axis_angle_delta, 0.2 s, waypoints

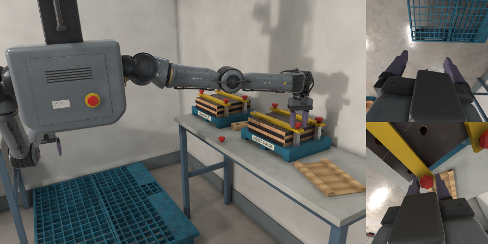R -2 -926 1017, 0 0 -100, -33 -95 0, 43. L 524 213 847, 0 0 -100, 0 -100 0, 94. Base. Camera -1043 -69 1501, 90 -27 -34, -30 -95 -5

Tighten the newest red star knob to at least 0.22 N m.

right rotation: 0.00 0.00 1.00 27.5
left position: 0.0 0.0 0.0
base: 0.0 0.0 0.0
